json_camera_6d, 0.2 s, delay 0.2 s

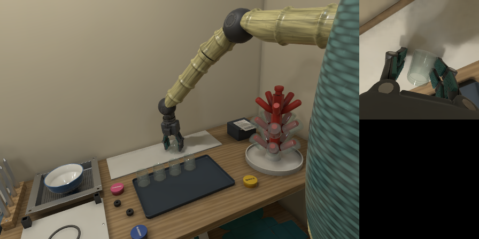R -30 138 1226, 13 87 48, 93 7 -37, 66. Camera 673, -9 -90 -42
{"arm": {"position": [-0.030, 0.138, 1.226], "rotation": [0.348, -0.497, 0.795, 0.928, 0.065, -0.366], "gripper": 0.066}}

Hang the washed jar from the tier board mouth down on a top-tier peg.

{"arm": {"position": [-0.026, 0.135, 1.235], "rotation": [0.366, -0.283, 0.886, 0.930, 0.072, -0.361], "gripper": 0.066}}
